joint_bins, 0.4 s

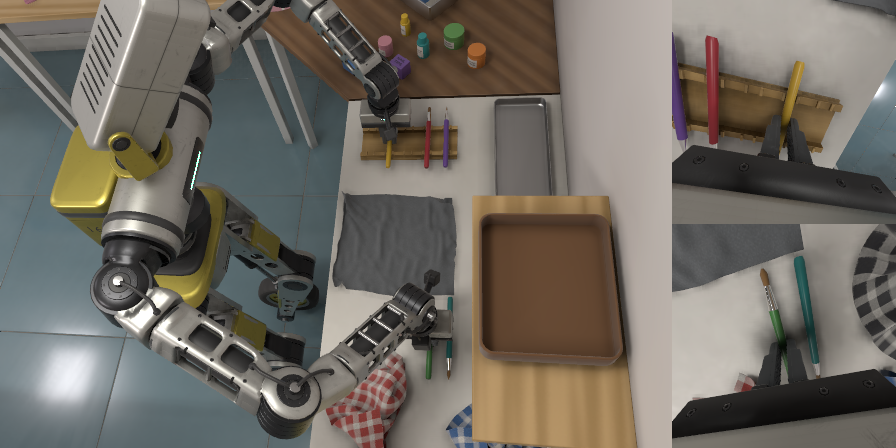R joints 76 30 -107 81 75 -62 -31, 492 -154 14, 10 0 -100, 99 -2 10, 10. L joints 76 65 -108 103 76 -62 -48, 383 331 30, -1 1 -100, -100 0 1, 11. Torso joints 446. Base. Camera 549 -502 1222, -20 44 -88, 98 10 -17

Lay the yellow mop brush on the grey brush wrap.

130 129 129 131 128 126 129 20 130 130 129 131 129 125 128 18 128 128 128 128
